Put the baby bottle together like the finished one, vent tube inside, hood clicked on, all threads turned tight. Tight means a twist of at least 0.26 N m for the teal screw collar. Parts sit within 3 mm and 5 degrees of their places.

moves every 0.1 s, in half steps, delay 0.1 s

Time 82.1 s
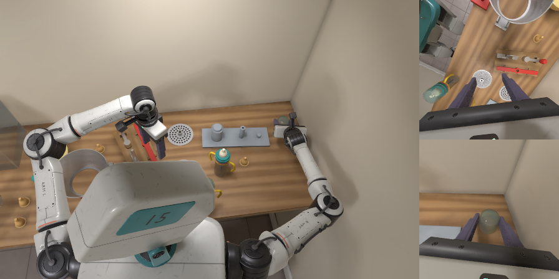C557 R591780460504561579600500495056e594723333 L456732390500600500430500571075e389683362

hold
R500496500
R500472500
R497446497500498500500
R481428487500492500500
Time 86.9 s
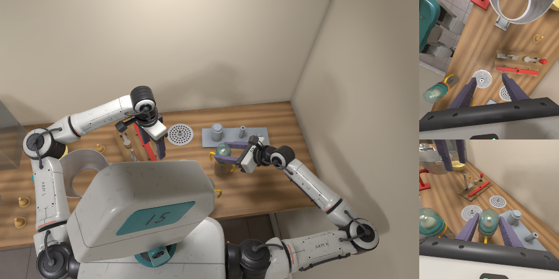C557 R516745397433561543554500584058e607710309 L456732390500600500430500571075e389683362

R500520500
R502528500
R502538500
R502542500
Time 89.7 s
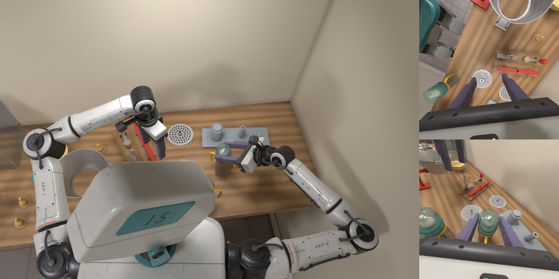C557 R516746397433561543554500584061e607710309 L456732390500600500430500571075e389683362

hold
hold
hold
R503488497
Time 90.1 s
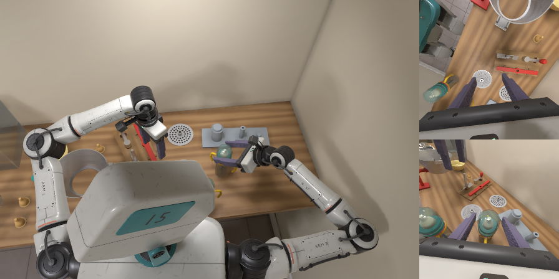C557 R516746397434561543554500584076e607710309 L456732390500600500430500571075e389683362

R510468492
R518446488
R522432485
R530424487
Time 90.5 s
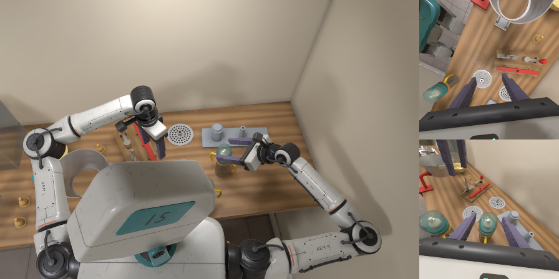C557 R519735395434561543554500584076e607707306 L456732390500600500430500571075e389683362

R539420491
R553428495
R573446498
R589466500
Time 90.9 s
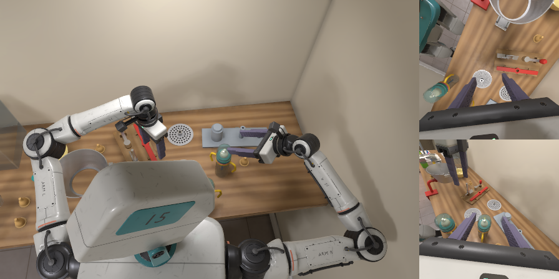C557 R532720394434561543554500584076e608705302 L456732390500600500430500571075e389683362

R595484501
R588498502
R576504501
R558506500
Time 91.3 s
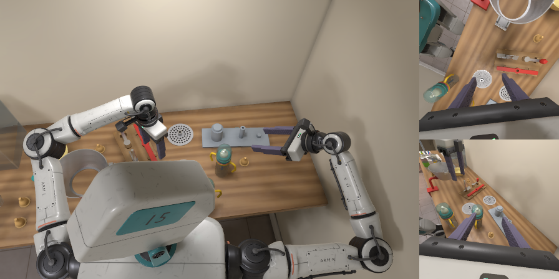C557 R551718394433561543554500584076e609703296 L456732390500600500430500571075e389683362

R537504499
R521502499
hold
hold
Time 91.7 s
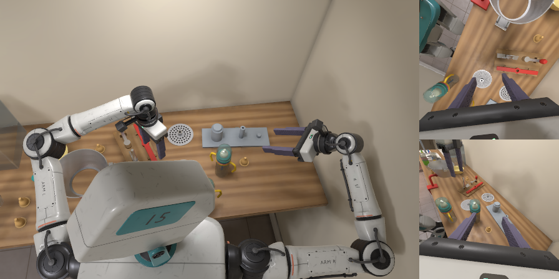C557 R556718393433561543554500584076e609703294 L456732390500600500430500571075e389683362

hold
hold
hold
hold
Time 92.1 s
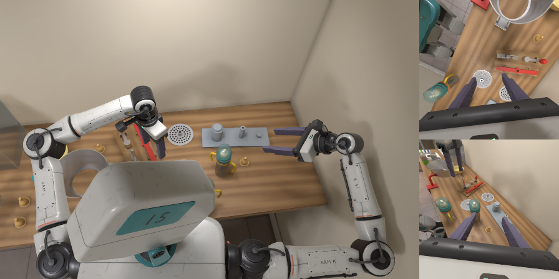C557 R556719393434561543554500584076e609703294 L456732390500600500430500571075e389683362

hold
hold
hold
hold
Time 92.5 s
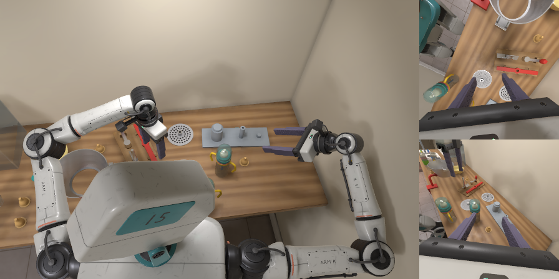C557 R556719393434561543554500584076e609703294 L456732390500600500430500571075e389683362

done
